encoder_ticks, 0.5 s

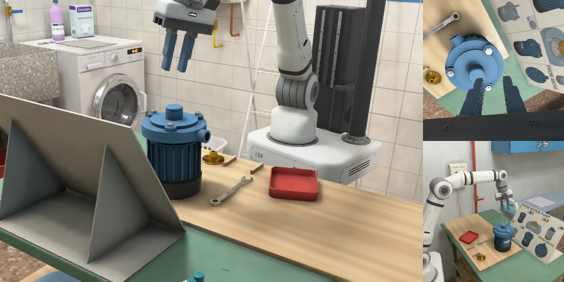R joints -13 21 72 -11 80 116, 634 89 309, 15 -15 -98, 97 -19 18, 26. Torso joints 422. Base. Camera 1234 792 493, -67 -66 -35, -71 71 3
1901,2292,2865,1925,2960,3366,26,422,0,0,2048

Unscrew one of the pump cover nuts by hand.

1922,2403,2690,2045,3101,3732,26,422,0,0,2048
